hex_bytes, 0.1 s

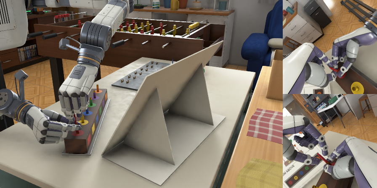R -182 375 646, 94 28 18, 19 0 -98, 0, tips 15 38 124, 16 54 126, 6 45 66, -10 42 58, -22 41 53. L -179 340 646, 1 100 1, 43 -1 90, 4, tips 15 -33 124, 15 -61 125, 6 -44 72, -10 -41 66, -22 -39 59. Base. Camera 448, 0 40 92, 100 0 0

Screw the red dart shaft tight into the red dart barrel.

800800800800800800FFF8008008008008008008008008008008008008008008008008008008037FC67FF59800800800800800800800800800800800800800800800800800800
